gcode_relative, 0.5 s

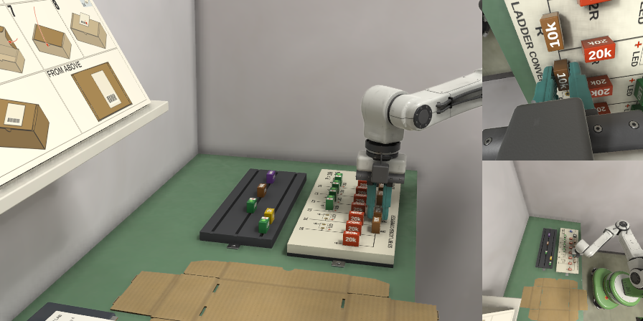R 665 -205 21, 0 0 -100, 100 1 0, 19. Base. Camera 615 1076 530, 25 -92 -30, -97 -26 0

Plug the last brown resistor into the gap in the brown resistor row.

G91 G1 X0.3 Y0.0 Z13.1 A0.0 B0.0 C0.0 S28.6
